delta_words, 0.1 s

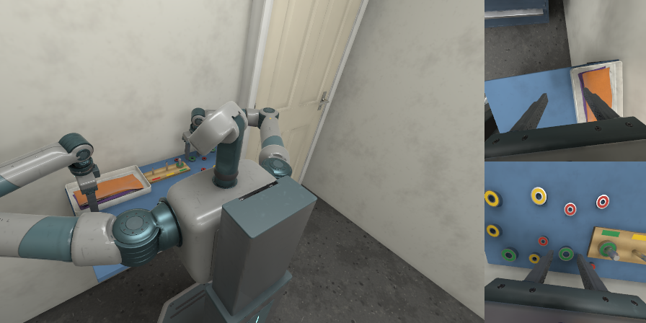R -166 790 1129, -11 98 14, -78 0 -62, 60. L -463 709 654, -11 99 13, -62 -17 76, 90. Base. Camera 1620, 8 57 82, 99 -14 0

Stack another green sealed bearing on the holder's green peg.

R down 7 near 1 L right 0 B500500500
